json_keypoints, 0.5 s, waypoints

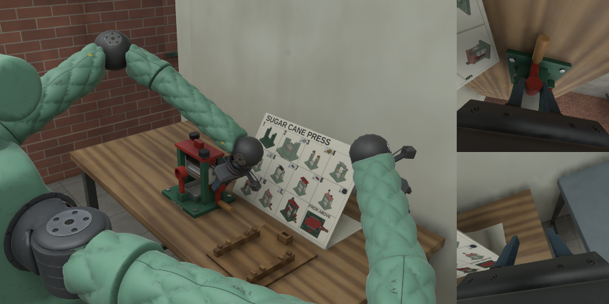R 717 -619 204, 54 -20 -82, -35 -94 0, 58. L 699 -93 94, 15 60 -79, -97 25 1, 31. Base. Camera -270 -845 784, 73 54 -42, 60 -80 0
{"right": {"points": [653.1, -595.6, 303.0, 731.0, -582.7, 204.6, 703.8, -655.9, 204.4]}, "left": {"points": [681.0, -165.2, 188.8, 674.1, -86.9, 94.7, 723.0, -99.6, 94.1]}, "base": [0.0, 0.0, 0.000]}

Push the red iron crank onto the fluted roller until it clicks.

{"right": {"points": [653.0, -595.4, 303.3, 731.0, -582.5, 205.0, 703.7, -655.8, 204.7]}, "left": {"points": [681.2, -164.7, 189.2, 668.6, -84.9, 95.3, 728.2, -100.3, 94.4]}, "base": [0.0, -0.1, 0.000]}
